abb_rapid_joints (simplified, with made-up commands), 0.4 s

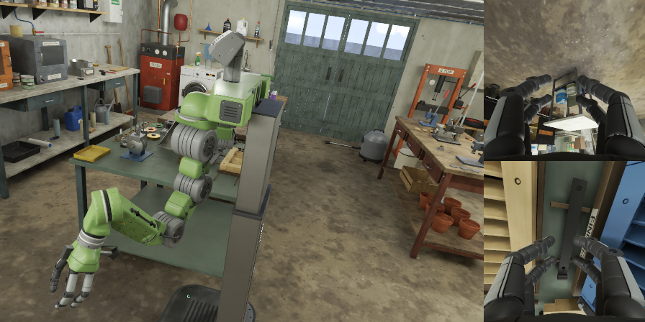R joints 79 33 29 47 136 137 41, 217 -741 81, 13 2 -99, 98 18 13, 27, tips 19 -22 147, 18 21 147, -18 21 146, -18 -21 146. L joints 75 -6 45 98 129 150 9, 241 618 160, 27 33 -90, -76 65 1, 40, tips 19 28 146, 18 -28 146, -18 -28 146, -18 28 146. Torso joints 675. Base. Camera -224 1134 833, 14 -91 -39, -97 -21 14
T_ROB_R: MoveAbsJ [79.2,32.8,28.5,46.7,135.6,137.4,40.8], v10, fine, tool0;
T_ROB_R: g_MoveTo 27.0;
T_ROB_R: Set_thumb [18.7,-21.5,146.7];
T_ROB_R: Set_index [18.4,21.5,146.8];
T_ROB_R: Set_middle [-18.4,21.3,146.5];
T_ROB_R: Set_ring [-18.4,-20.9,146.5];
T_ROB_L: MoveAbsJ [74.7,-5.6,44.7,98.3,128.8,150.5,9.3], v10, fine, tool0;
T_ROB_L: g_MoveTo 39.9;
T_ROB_L: Set_thumb [18.6,27.9,146.4];
T_ROB_L: Set_index [18.4,-28.0,146.2];
T_ROB_L: Set_middle [-18.4,-28.0,146.2];
T_ROB_L: Set_ring [-18.4,27.9,146.2];
Set_torso [675.4];
Set_base [0.0,0.0,0.0];

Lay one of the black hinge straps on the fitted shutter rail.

T_ROB_R: MoveAbsJ [77.9,40.2,15.5,45.4,146.1,122.6,61.1], v150, fine, tool0;
T_ROB_R: g_MoveTo 27.3;
T_ROB_R: Set_thumb [18.7,-21.7,146.8];
T_ROB_R: Set_index [18.4,21.8,146.9];
T_ROB_R: Set_middle [-18.4,21.1,147.1];
T_ROB_R: Set_ring [-18.4,-21.3,146.6];
T_ROB_L: MoveAbsJ [74.7,-5.6,44.6,98.5,128.9,150.3,9.4], v10, fine, tool0;
T_ROB_L: g_MoveTo 39.7;
T_ROB_L: Set_index [18.4,-27.5,146.9];
T_ROB_L: Set_middle [-18.4,-27.5,146.9];
T_ROB_L: Set_ring [-18.4,27.6,146.3];
Set_base [-0.1,0.1,0.0];
